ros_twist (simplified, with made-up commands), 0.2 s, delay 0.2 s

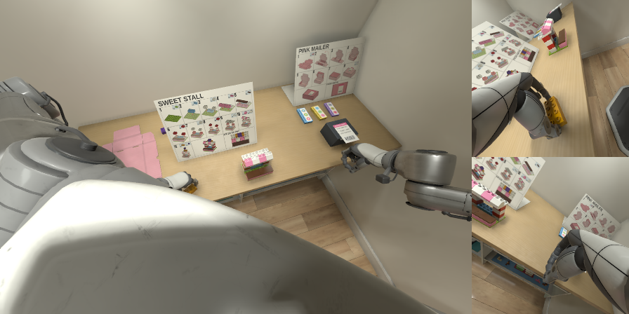R 532 -252 163, 0 0 -100, 78 63 0, 0, tips 19 46 122, 19 59 123, 7 47 73, -11 45 66. L 225 308 23, 0 0 -100, -94 35 0, 37, tips 13 -14 134, 17 -87 136, 7 -47 73, -11 -44 64. Base. Head 24 61. Camera 114 27 722, 44 20 -88, 41 -91 0

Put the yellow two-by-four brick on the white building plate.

right_twist: {linear: {x: 0.000, y: 0.000, z: 0.000}, angular: {x: 0.00, y: 0.00, z: 0.00}}
right_gripper: {position: 0.000}
right_thumb: {thumb_x: 0.000, thumb_y: 0.000, thumb_z: 0.000}
right_index: {index_x: 0.000, index_y: 0.000, index_z: 0.000}
right_middle: {middle_x: 0.000, middle_y: 0.000, middle_z: 0.000}
right_ring: {ring_x: 0.000, ring_y: 0.000, ring_z: 0.000}
left_twist: {linear: {x: 0.045, y: -0.039, z: 0.126}, angular: {x: 0.00, y: 0.01, z: -0.11}}
left_gripper: {position: 0.022}
left_thumb: {thumb_x: 0.000, thumb_y: 0.000, thumb_z: 0.000}
left_index: {index_x: 0.000, index_y: 0.000, index_z: 0.000}
left_middle: {middle_x: 0.000, middle_y: 0.000, middle_z: -0.005}
left_ring: {ring_x: 0.000, ring_y: -0.003, ring_z: -0.005}
cmd_vel: {linear: {x: 0.000, y: 0.000}, angular: {z: 0.00}}
head: {pan: 0.00, tilt: 0.00}
